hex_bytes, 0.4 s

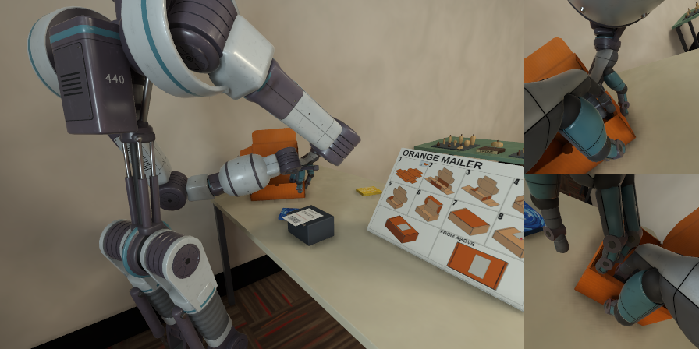R 160 447 1216, -1 100 1, -100 -1 6, 4, tips 22 48 151, 30 71 153, 6 73 152. L 137 400 1126, 9 91 40, -19 41 -89, 56, tips 22 -20 154, 30 -97 154, 6 -96 154. Base. Camera 481, -3 29 96, 100 9 0

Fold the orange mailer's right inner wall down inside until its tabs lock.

800800800800800800FFF80080080080080080080080080080283A893800800800891800800800800800800800800800800800800
